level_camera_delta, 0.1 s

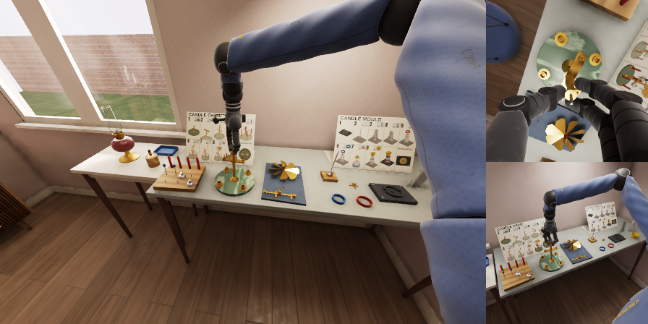R -39 369 639, 0 100 -1, -22 1 98, 4, tips 0 -13 177, 15 21 178, -15 8 175. Base. Head -7 34. Camera 1374, 0 57 82, 100 0 0

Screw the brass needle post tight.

R500499503500456500518t500490500i500504500m500512502 B500500500
